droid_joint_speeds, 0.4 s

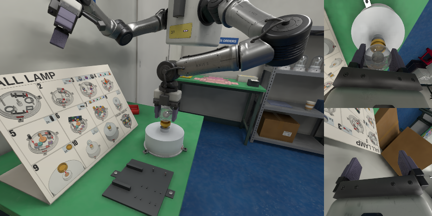R joints 67 -12 -49 55 49 -69 41, 661 185 403, 35 55 -76, -24 83 50, 94. L joints 34 65 -71 119 54 -74 95, 347 321 137, 0 0 -100, -63 77 0, 58. Torso joints 560. Base. Camera 655 778 380, -49 -79 -36, -86 51 7

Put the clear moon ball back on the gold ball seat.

[0.00, 0.00, 0.00, 0.00, 0.00, 0.00, 0.00, 0.00, -0.03, -0.01, -0.01, -0.03, -0.04, 0.05, 0.00, 0.22, 0.000, 0.000, 0.000, 0.000]
